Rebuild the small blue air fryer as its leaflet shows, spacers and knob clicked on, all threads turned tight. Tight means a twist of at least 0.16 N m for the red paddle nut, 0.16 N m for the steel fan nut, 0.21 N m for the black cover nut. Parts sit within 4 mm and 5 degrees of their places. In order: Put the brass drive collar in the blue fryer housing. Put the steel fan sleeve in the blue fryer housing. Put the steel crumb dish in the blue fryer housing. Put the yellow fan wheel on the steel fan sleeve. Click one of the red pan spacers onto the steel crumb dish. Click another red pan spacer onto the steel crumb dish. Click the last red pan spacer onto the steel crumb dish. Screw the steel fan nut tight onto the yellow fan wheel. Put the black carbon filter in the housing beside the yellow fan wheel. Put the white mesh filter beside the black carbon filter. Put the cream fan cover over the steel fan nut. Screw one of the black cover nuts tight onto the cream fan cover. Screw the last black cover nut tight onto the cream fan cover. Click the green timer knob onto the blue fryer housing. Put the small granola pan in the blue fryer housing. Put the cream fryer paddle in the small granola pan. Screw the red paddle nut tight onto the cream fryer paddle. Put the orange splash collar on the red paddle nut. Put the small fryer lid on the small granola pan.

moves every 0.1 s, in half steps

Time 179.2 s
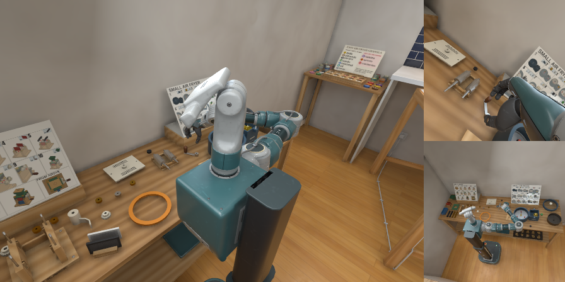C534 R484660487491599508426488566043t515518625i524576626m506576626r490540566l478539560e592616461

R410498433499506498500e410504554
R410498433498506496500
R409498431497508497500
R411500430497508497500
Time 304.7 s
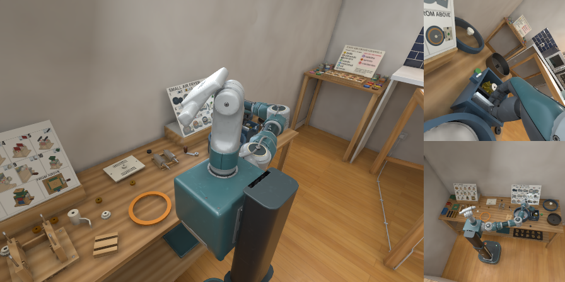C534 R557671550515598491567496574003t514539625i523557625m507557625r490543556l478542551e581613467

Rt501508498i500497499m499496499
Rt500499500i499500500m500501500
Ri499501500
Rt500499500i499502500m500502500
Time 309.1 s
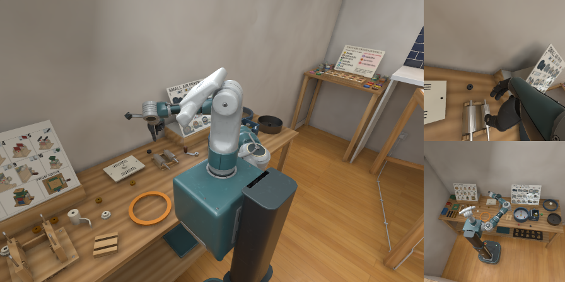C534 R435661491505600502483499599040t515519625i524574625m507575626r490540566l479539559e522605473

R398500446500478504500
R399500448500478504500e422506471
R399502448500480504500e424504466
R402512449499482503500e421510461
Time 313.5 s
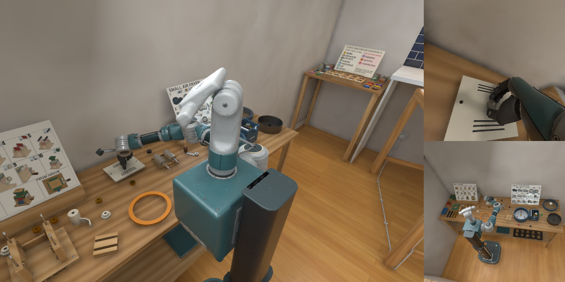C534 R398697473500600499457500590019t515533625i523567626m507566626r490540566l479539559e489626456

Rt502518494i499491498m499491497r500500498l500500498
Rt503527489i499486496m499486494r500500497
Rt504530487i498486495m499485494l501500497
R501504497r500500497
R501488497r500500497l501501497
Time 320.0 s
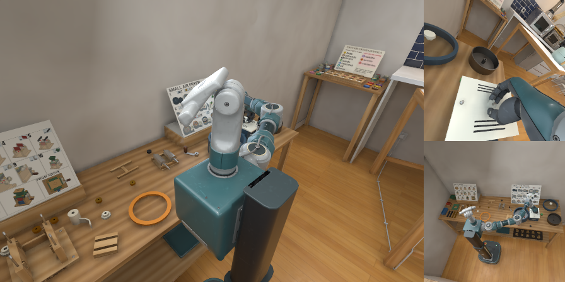C534 R564668558500600500592499540016t514534625i523564625m506564625r490543556l478542551e575612470

R500506496
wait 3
R500498496t502515496i499492498m500493498
Rt499500500i500499500m500499500
Rt500499500i500501500m500501500
Rt500499500i500502500m500502500
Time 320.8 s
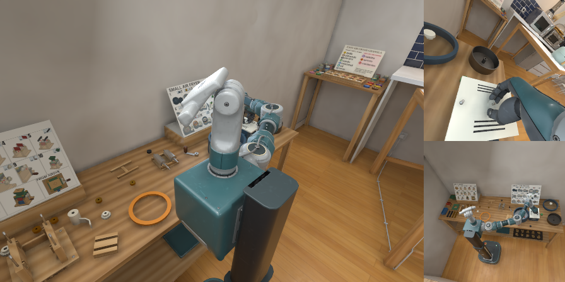C534 R564669558500600501592500539019t514532625i523566625m505566626r490543556l478542551e575613470

R498500496t500499500i500502500
Rt500498500i500503500m500503500
Rt501489499i500507500m500507499r500500503l500499503
Rt501488499i500506500r500499504
Rt502488499i500503500m501503500r500498507l501498506
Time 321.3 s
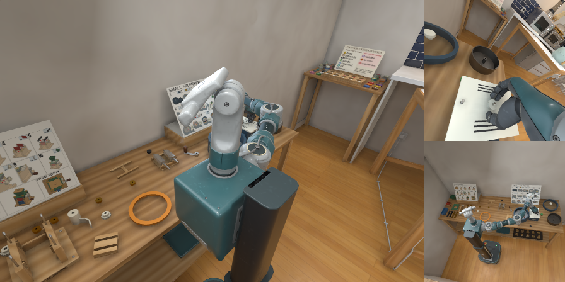C534 R564669558500600500592500539035t515523624i523573625m506573625r490542559l478541553e574613470

Rt501493499i500499500m501498500r500499504l500499504
R500492496t501498500i500498500m501499500r500499506l501499506
R500482496t500506500m500499500l501499503
R500468496t501517498i500494499m500495499r500500501l501500500
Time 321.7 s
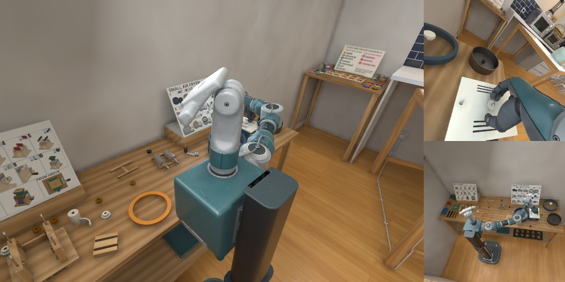C534 R564667558501600501592499540035t516522624i523571625m506571625r490540565l479539559e575612470

R500460496t502526494i499490497m499490497r500500497l500500497
R500466496t499498501i501500500m500500501r500500501l500500501
Rt499490502i501504501m500503501l500500502
R501494497i501506502r500500502l500500502
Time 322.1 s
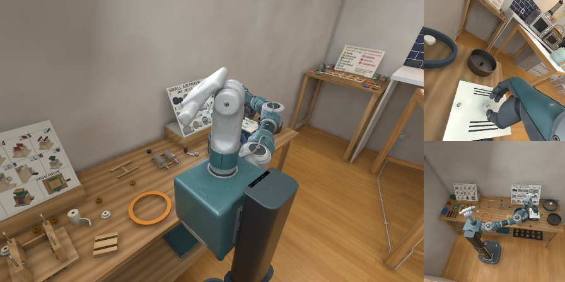C534 R564662558500600501592499539028t515527624i524569625m506569625r490540565l479539559e575611470

Rm500502500r500500501l500500501
hold
R487498490t500495500i500505500m500505500
R467498483500496500500t500494500i500506500m500506500
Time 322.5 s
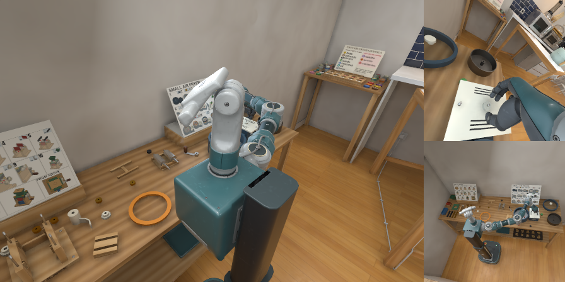C534 R563661557500600501592499540036t515522624i524573626m506572625r490540566l478539560e575611470

R442498474500490500500i500505500
R421496465500484500500e496496502
R405496458500478500500e493490503
R400498456500476500500
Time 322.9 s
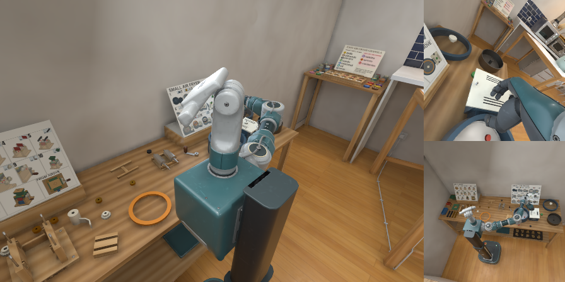C534 R546661550501600501586499551043t515518624i524576626m506576625r490540566l478539560e575610470

R398498457501474502500
R398498457501470502500
R398498457498468501500
R398498457498468501500
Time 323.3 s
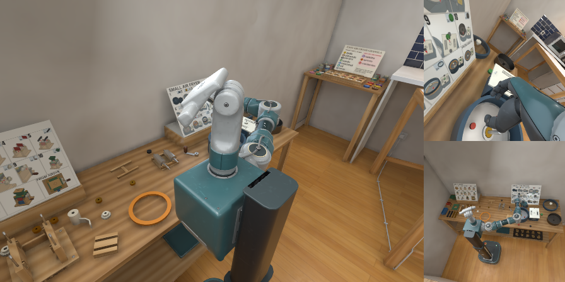C534 R524661542500600501573499568043t515518624i524576626m506576625r490540566l478539560e572610471

R398498457500466500500
R398498457500464500500e471490508
R400498456500462500500
R403496457500462500500
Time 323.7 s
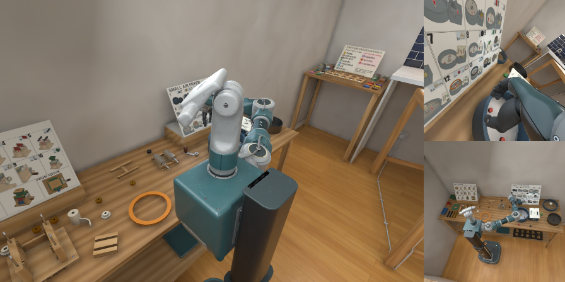C534 R503661534500600501552499585043t515518624i524576626m506576625r490540566l478539560e565608473

R403498457500464500500
R404498459498464501500
R404498459499462503500e460496508
R406498460501462502500e457492507
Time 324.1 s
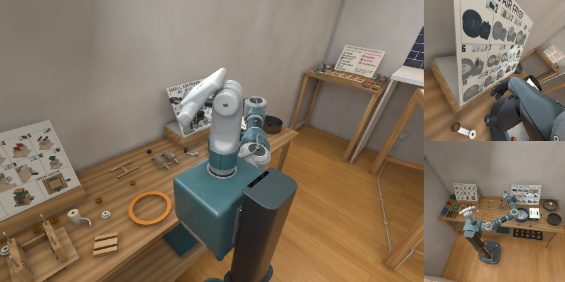C534 R483661526500600500528500596043t515518624i524576626m506576625r490540566l478539560e556608475

R407498458500464500500
R405498458500464500500
R404498459501462502500
R404498459501462502500
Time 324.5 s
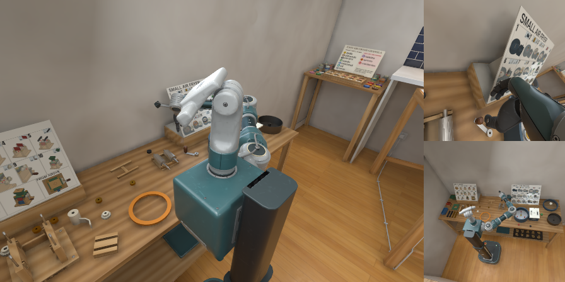C534 R462662518500600500501500600043t515518624i524576626m506576625r490540566l478539560e546607476

R403498457500464500500e444498499
R401498458500464500500e434492497
R399498459503464501500
R398496461501466502500
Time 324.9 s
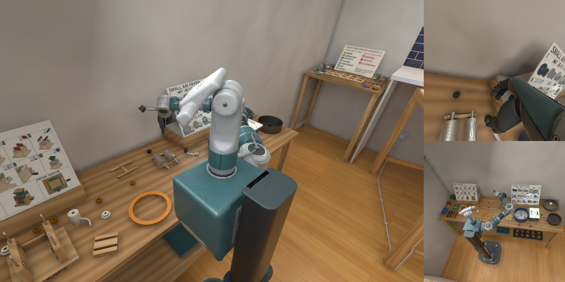C534 R441662509500600500475500597043t515518624i524576626m506576625r490540566l478539560e533606475

R399498474500468500500
R398498498500470500500
R416522517501472502500
R444556527501474502500e452536487
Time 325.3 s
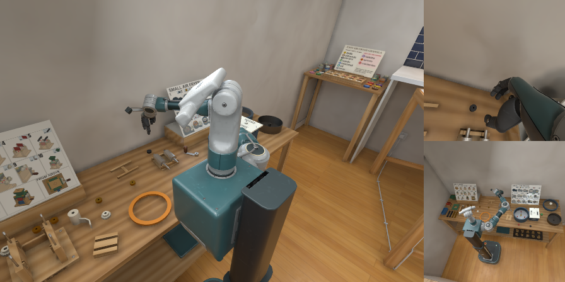C534 R422665510500600499454501589043t515518624i524576626m506576625r490540566l478539560e517609472

R473588524501476502500e474546493
R490602513503480501500e490554496
R499600503503484501500e497556497
R501586497e496548495
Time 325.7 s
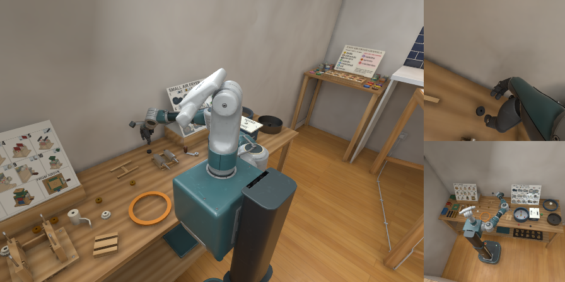C534 R419685513500600500442500582043t515518624i524576626m506576625r490540566l478539560e513619471

R501568497501498502500e489534494
R501550497
R502530499
R503514497
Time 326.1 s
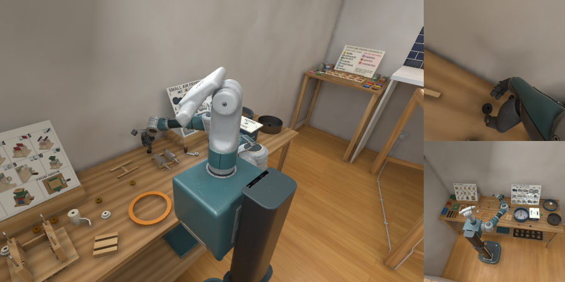C534 R419694513500600500442500582043t515518624i524576626m506576625r490540566l478539560e512624470

hold
hold
hold
R504516500500498500500
